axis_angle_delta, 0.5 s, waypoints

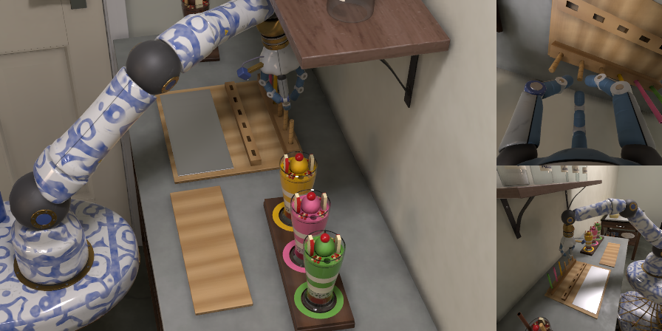R 597 235 964, 16 -4 -99, 19 98 -1, 22, tips 0 -19 147, 16 9 147, -16 10 146. Base. Camera 207 -1151 2053, 16 73 -67, 98 -21 0

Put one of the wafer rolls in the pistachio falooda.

position: 0.0 -0.1 -1.3; rotation: 0.95 -0.24 -0.20 0.6; gripper: 1.7; thumb: 0.0 0.2 -0.1; index: -0.3 -0.2 -0.1; middle: 0.2 -0.2 -0.1
base: 0.0 0.0 0.0
